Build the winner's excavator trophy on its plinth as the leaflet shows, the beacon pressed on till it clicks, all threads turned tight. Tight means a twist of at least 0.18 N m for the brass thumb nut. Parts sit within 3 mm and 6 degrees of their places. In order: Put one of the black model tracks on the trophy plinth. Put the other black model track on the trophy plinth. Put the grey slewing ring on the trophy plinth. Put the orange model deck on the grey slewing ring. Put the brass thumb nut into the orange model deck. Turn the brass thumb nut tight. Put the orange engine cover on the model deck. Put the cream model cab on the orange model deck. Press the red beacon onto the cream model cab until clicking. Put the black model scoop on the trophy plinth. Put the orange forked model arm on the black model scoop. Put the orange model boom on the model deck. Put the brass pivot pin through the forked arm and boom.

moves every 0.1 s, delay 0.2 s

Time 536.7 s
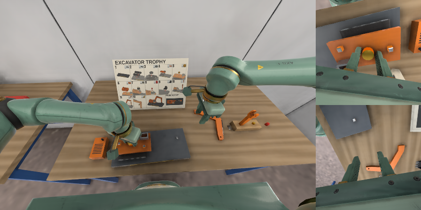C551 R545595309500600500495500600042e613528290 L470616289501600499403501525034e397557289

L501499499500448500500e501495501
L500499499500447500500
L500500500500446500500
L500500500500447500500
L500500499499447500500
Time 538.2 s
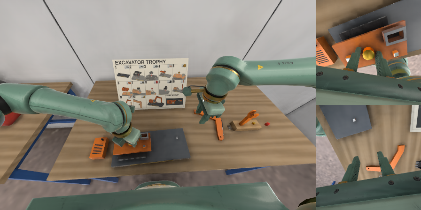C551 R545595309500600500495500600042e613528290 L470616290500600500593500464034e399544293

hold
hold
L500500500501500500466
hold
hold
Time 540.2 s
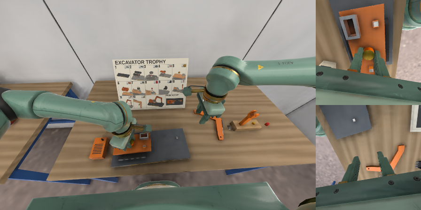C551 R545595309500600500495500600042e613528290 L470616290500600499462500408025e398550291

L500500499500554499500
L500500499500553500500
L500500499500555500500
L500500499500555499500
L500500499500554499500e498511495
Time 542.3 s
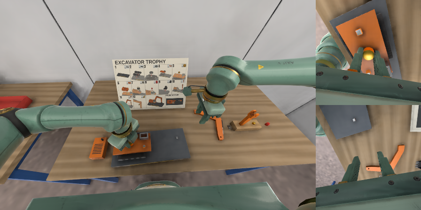C551 R545595309500600500495500600042e613528290 L470616289500600499549500587033e397565286

L500499500500487500500
L500499500500465500500e500496501
L500500500500451500500
L500500500500446500500
L500499500500446500500
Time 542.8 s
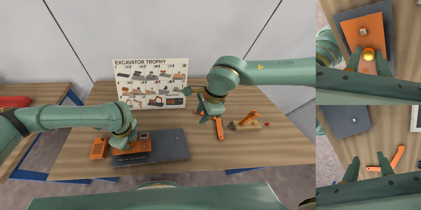C551 R545595309500600500495500600042e613528290 L470616289500600499526500597034e397564286

L500499500500446500500
L500500499500446500500e501494503
L500499499500445500500
L500499500499446500500
L500499500499446500500
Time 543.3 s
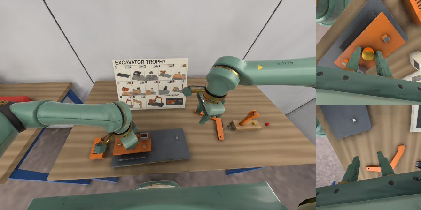C551 R545595309500600500495500600042e613528290 L470616290501600500431501572034e397559288

L500500499500446501500
L500500499500445501500e502494503
L501500500500445500500
L501499500500446500500
L500499500500446500500
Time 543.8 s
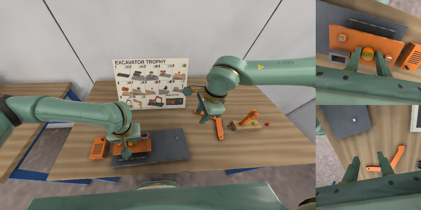C551 R545595309500600500495500600042e613528290 L470616289500600500402500478034e397555290

L500499499499446500500
L500500499499446500500e501495501
L500500500500445500500
L500500499500446500500
L500499499499446500500
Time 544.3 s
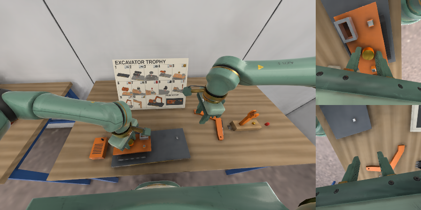C551 R545595309500600500495500600042e613528290 L470616290500600499468500405034e398551291

L500499500499446500500
L500500500500446501500e502495503
L500499500500445501500
L500499499500446500500
L500500499500446500500
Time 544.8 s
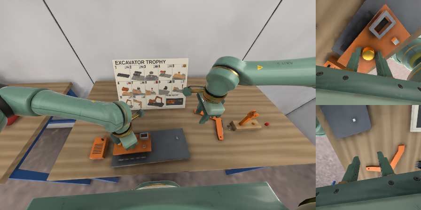C551 R545595309500600500495500600042e613528290 L470616290500600500565500424034e398547293

L500500499500445500500
L500499500500446500500e500495501
L500499500500446500500
L500500499499458500500
L500500499500480500500
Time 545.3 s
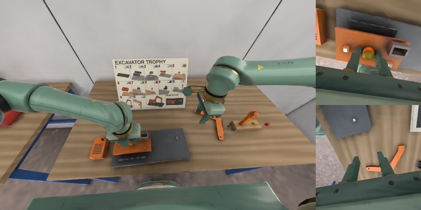C551 R545595309500600500495500600042e613528290 L470616290500600500599500516034e399543294

L500499500
hold
L500500500500500499466
hold
hold
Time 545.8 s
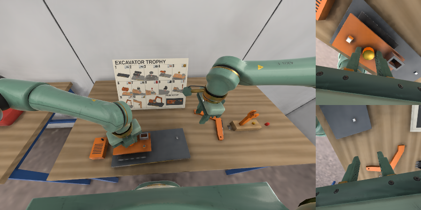C551 R545595309500600500495500600042e613528290 L470616290500600500585500552034e400541294

L500500499500501500500
L500500499500513500500
L500500499500534500500
L500500499500549500500
L500500499500554500500
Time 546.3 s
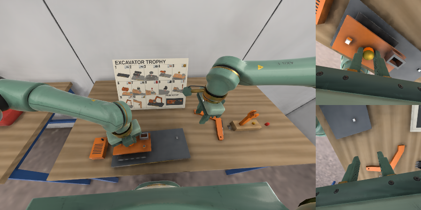C551 R545595309500600500495500600042e613528290 L470616290500600500592500539025e399542294

L500500499500555500500e498509498
L500500499500555500500
L500500499500555499500
L500500499500554499500
L500500499500554500500
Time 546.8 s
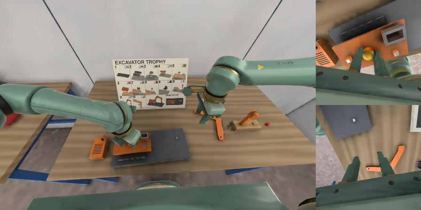C551 R545595309500600500495500600042e613528290 L470616289500600499582500443025e399545293

L500500499500554500500e498510497
L500500499500554499500
L500500499500555499500
L500500499500554500500
L500500499501554500500
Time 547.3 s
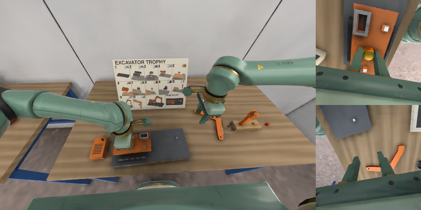C551 R545595309500600500495500600042e613528290 L470616290500600499493499400025e398550291

L500500499501554500500
L500500499500554500500
L500500499500554499500e498510496
L500500499500555499500
L500500499500555499500
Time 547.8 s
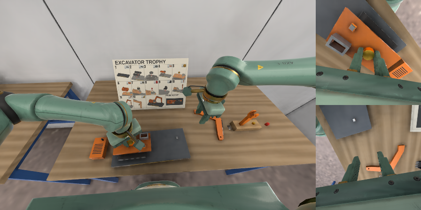C551 R545595309500600500495500600042e613528290 L470616290500600499412500453025e398553291

L500500499500555499500
L500500499500554499500
L500500499500554499500e498511495
L499500499500554499500
L499500499500555499500
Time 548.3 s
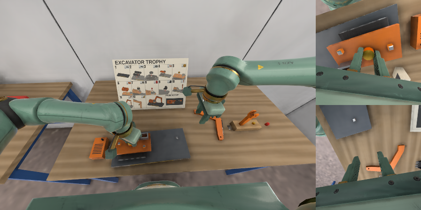C551 R545595309500600500495500600042e613528290 L470616290500600499415500552025e397557289

L499500499500554499500
L499500499500554499500
L499500499500555500500
L499500499500554500500e501511495
L499500499500542500500
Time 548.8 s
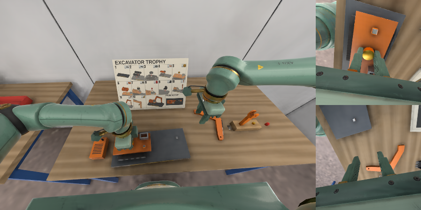C551 R545595309500600500495500600042e613528290 L470616290501600500500500600025e397562287

L499500499500521500500
hold
hold
L499500499500499500510
L499500499500499500509
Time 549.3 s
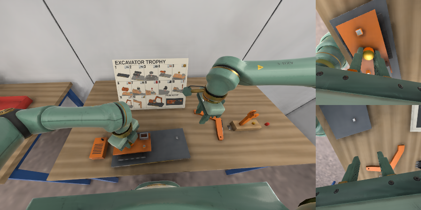C551 R545595309500600500495500600042e613528290 L470616290500600499547500588025e397565286

L500500500500496500500
L500499500500477500500
L500499500500457500500
L500500500500448500500
L500500500500445500500
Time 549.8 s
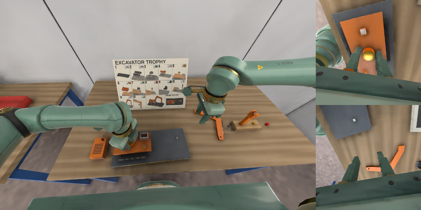C551 R545595309500600500495500600042e613528290 L470616289500600499525501597034e397564286

L500499500500445500500e500493503
L500499499500446500500
L500499499500446500500
L500499500499446500500
L500500500499446500500
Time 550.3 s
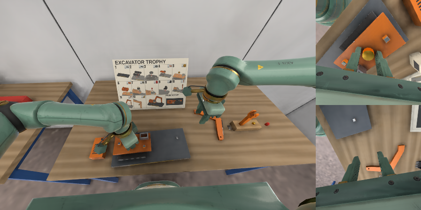C551 R545595309500600500495500600042e613528290 L470616289501600500430501572034e397560288

L500500499500446501500e501495503
L500499500500446501500
L500499500500446500500
L500500499500446500500
L500500499500446500500
